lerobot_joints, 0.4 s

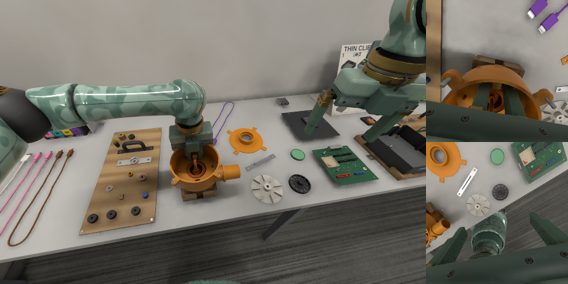R joints 133 60 -103 119 151 -118 108, 419 -267 1057, 0 0 -100, -17 -98 0, 110. L joints 99 22 -94 100 118 -103 119, 482 57 889, 1 0 -100, 17 -99 1, 23. Torso joints 258. Base. Head 0 48. Camera 180 0 1291, 67 0 -74, 0 -100 0
{"right_j1.pos": 133.0, "right_j2.pos": 59.6, "right_j3.pos": -102.6, "right_j4.pos": 119.0, "right_j5.pos": 151.0, "right_j6.pos": -118.0, "right_j7.pos": 108.5, "right_grip.pos": 100, "left_j1.pos": 98.8, "left_j2.pos": 22.1, "left_j3.pos": -94.1, "left_j4.pos": 99.7, "left_j5.pos": 118.3, "left_j6.pos": -102.6, "left_j7.pos": 119.4, "left_grip.pos": 21, "t1.pos": 258.1, "forward.pos": 0.0, "left.pos": 0.0, "turn_left.pos": 0.0, "pan.pos": 0.0, "tilt.pos": 47.9}

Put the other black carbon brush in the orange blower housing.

{"right_j1.pos": 132.9, "right_j2.pos": 59.6, "right_j3.pos": -102.6, "right_j4.pos": 119.1, "right_j5.pos": 150.9, "right_j6.pos": -117.9, "right_j7.pos": 108.5, "right_grip.pos": 100, "left_j1.pos": 101.2, "left_j2.pos": 22.2, "left_j3.pos": -93.8, "left_j4.pos": 99.9, "left_j5.pos": 121.2, "left_j6.pos": -103.7, "left_j7.pos": 119.8, "left_grip.pos": 21, "t1.pos": 258.6, "forward.pos": 0.0, "left.pos": 0.0, "turn_left.pos": 0.0, "pan.pos": -0.1, "tilt.pos": 47.9}
